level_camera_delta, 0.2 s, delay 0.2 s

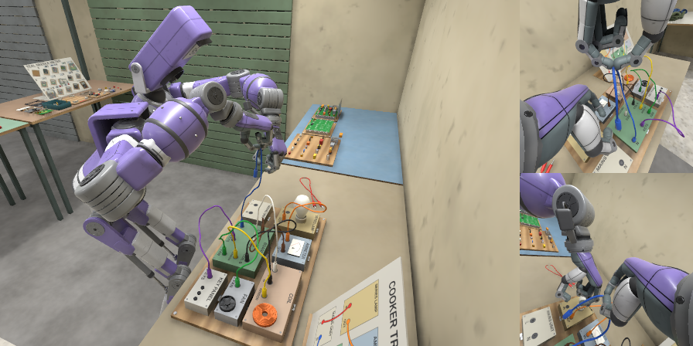R 6 363 753, 18 97 15, 93 -21 30, 0, tips 17 40 108, 19 53 108, 7 44 63, -10 43 57. L 9 457 806, -39 91 -10, -59 -17 78, 13, tips 17 -27 107, 17 -67 108, 7 -44 74, -10 -40 66. Base. Camera 694, 0 50 86, 100 -1 0

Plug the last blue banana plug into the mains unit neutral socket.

R500499500t501506496i501495498m500501500r500500500 L480500485501500501501t500500500i500500500m500500500r500500499
